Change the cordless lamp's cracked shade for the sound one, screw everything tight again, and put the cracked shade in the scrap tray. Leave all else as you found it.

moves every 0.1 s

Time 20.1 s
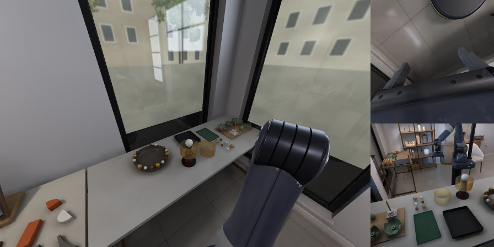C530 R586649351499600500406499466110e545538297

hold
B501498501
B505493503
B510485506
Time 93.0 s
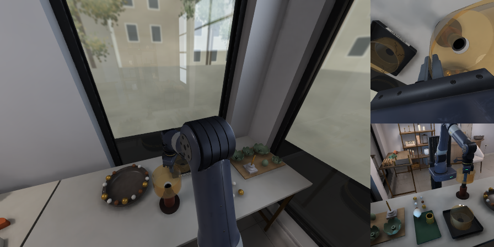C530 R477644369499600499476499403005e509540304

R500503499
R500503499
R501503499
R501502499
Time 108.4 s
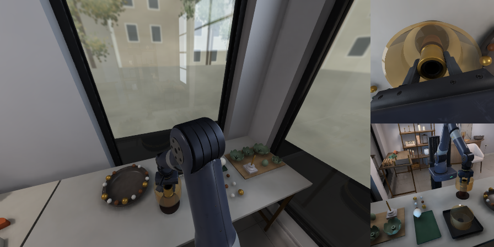C530 R473663352500600500400500504051e504541303

R501500500501559501500
R501500500501559501500
R500500500501559501500
R500500500501559501500
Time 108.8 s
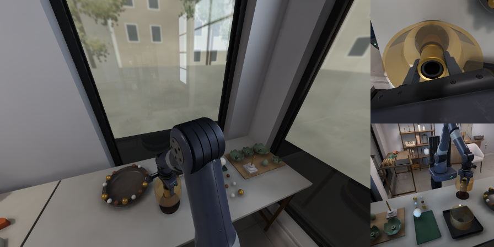C530 R473663352501600500441500581051e504541303

R500500500501558501500
R500500500501559501500
R500500500501559501500
R500500500502559501500
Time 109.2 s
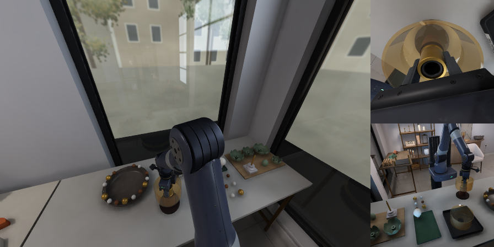C530 R473663352501600499525500597051e503541304

R500500500502555501500
R500500500501534500500
R500500500501512500500
hold
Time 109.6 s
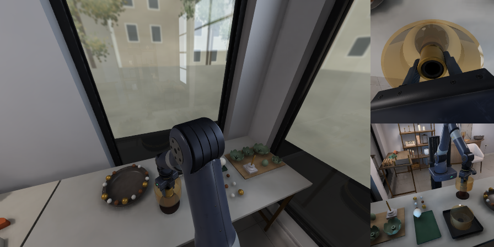C530 R473663351501600500571500571051e503541304

hold
R501500500501499500510
hold
hold
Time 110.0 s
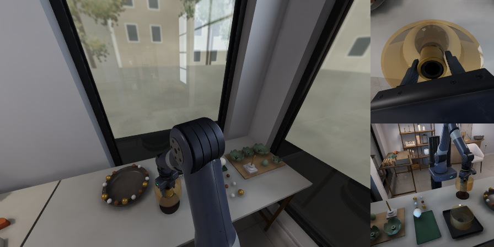C530 R473663352500600500571500570061e504541303

hold
R501499500500496500500
R500499500500475500500
R500500500500453499500
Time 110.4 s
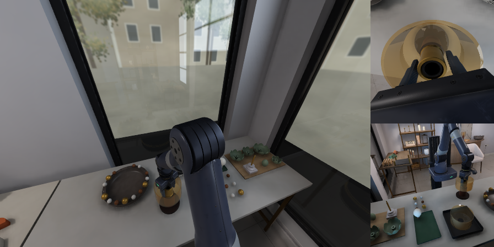C530 R473663352500600500566499575061e504541303

R501500499500443499500
R501499499500441500500
R501499500500441500500
R501500500500442500500
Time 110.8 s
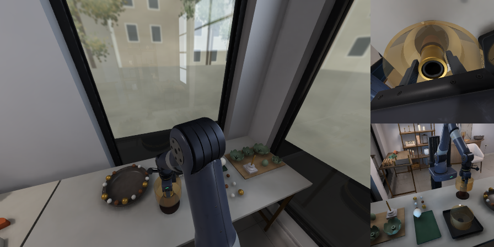C530 R473663352500600501474499597061e504541303

R500500500499441499500
R500499500500440499500
R501499499500440500500
R501500499499441500500
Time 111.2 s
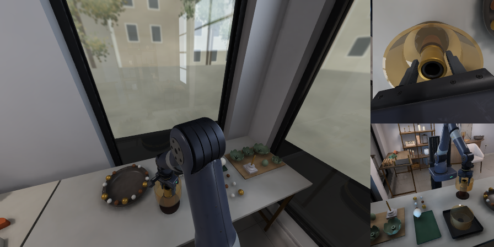C530 R473663352499600501409499541061e504541303

R501500500499441500500
R501499500500441500500
R501499499500442500500
R501500499500442499500
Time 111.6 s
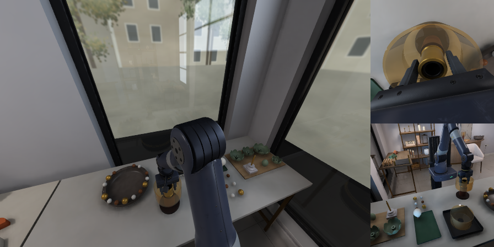C530 R473663351499600500411499454061e504541303

R501500500500441499500
R500499500500441500500
R500499499500440500500
R501499499500441500500
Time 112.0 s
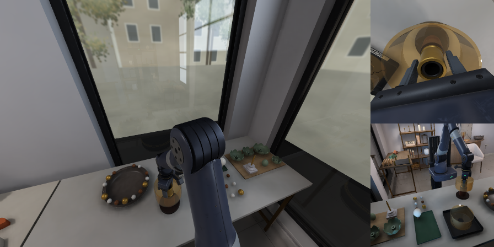C530 R473663351500600499482499402061e504541303

R501500500500442500500
R501500500500442499500
R501500500500440499500
R501499500500440500500
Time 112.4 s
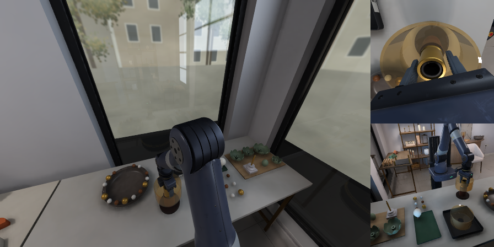C530 R473663351501600499565499424061e503541304

R501499500500441500500
R501499500500441500500
R501500499500441500500
R501500499500446500485
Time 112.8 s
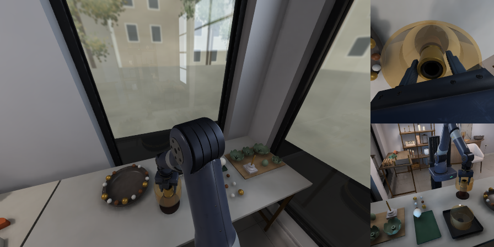C530 R474663351500600500600500503061e504541303

R500499500500465499500
R500499500
R501500500500498500500
R501500500500504500500
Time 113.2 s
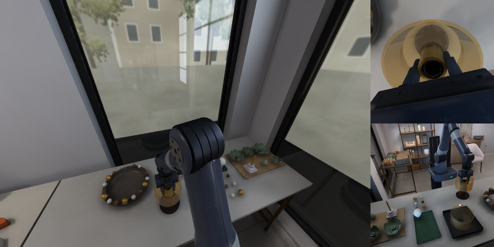C530 R473663351501600500594499534051e503541303

R501500500500525500494
R501500499500547501500
R501500499500557501500
R501500499500560501500
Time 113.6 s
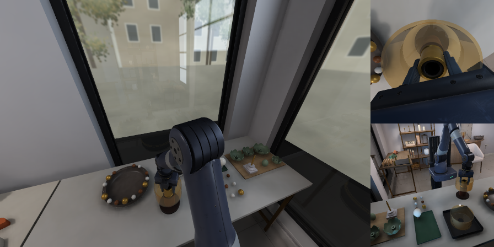C530 R473663351501600499597499475050e503541304

R502500499501559501500
R502500499501559501500
R502500499500560501500
R502500499500560501500
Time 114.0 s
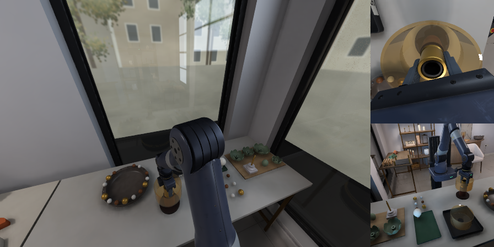C530 R473663351500600499551499414050e504541304

R502500499500559500500
R502500499500559500500
R502500499500559500500
R502500499500559500500
